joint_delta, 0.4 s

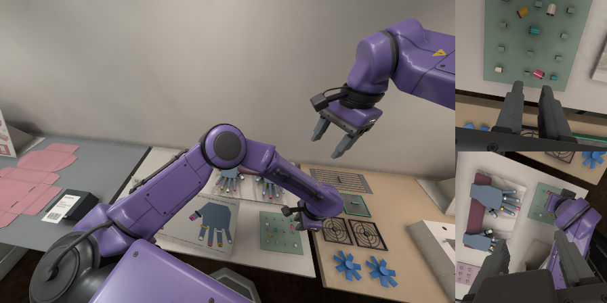R joints 138 23 62 83 97 112 -122, 498 -98 422, -1 0 -100, -71 -71 0, 60. L joints 108 -17 54 77 -41 -67 23, 413 -142 93, 1 1 -100, 96 27 1, 22. Torso joints 808. Base. Camera 124 30 705, 63 27 -73, 40 -92 0

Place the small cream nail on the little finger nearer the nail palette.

R500500500500500499501500 L373489552506337466637500 B500500500
